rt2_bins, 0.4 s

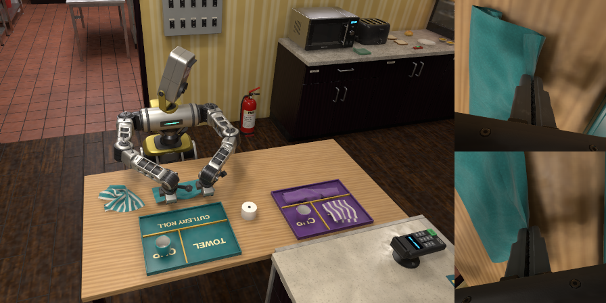R 486 -86 31, -45 0 -89, 89 0 -45, 2. L 483 80 31, -45 0 -89, 89 1 -45, 2. Base. Camera 1707 -229 1178, -77 26 -58, 29 95 4

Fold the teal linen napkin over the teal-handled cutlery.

0 128 128 125 128 131 128 248 129 128 125 127 129 128 248 128 128 128
